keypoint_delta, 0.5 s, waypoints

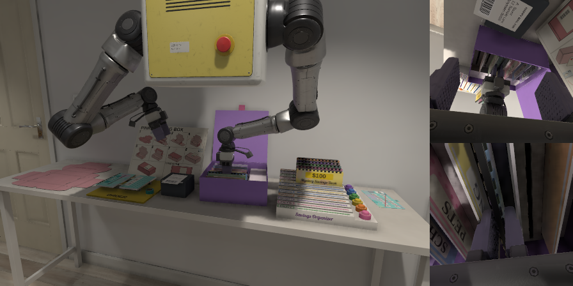R 56 356 1077, 0 100 0, -19 0 -98, 12. L -222 180 1065, 39 92 -1, 3 0 100, 94. Base. Camera 1253, 0 20 98, 100 0 0

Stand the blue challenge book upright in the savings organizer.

R500495500498501488502501512 L500500500 B500500500
